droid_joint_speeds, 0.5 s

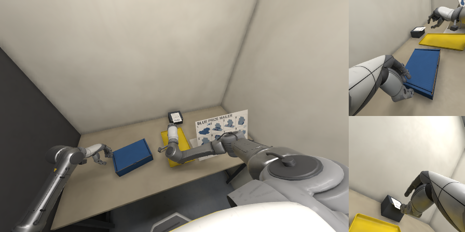R joints 35 36 -85 81 -44 -87 125, 663 -226 928, 72 -29 -63, 58 -23 78, 13, tips 15 28 134, 17 68 134, 7 47 79, -11 43 71. L joints 17 33 -22 106 52 -72 1, 580 213 936, -18 -15 -97, -80 60 5, 27, tips 15 -27 134, 25 -70 135, 6 -69 135, -11 -67 132. Torso joints 898. Base. Head -23 44. Camera 132 -31 1600, 66 -28 -69, -38 -92 0

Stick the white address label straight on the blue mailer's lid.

[0.04, -0.06, 0.04, -0.44, 0.05, 0.14, 0.21, 0.85, 0.001, 0.004, -0.001, -0.001, 0.002, 0.001, 0.001, 0.000, 0.001, 0.001, 0.001, -0.003, 0.06, 0.07, -0.14, 0.02, 0.00, -0.06, -0.26, 0.89, 0.002, -0.012, 0.000, 0.000, 0.014, 0.000, 0.000, 0.016, 0.000, -0.001, 0.018, -0.001, 0.001, 0.000, 0.000, 0.000, 0.00, 0.00]
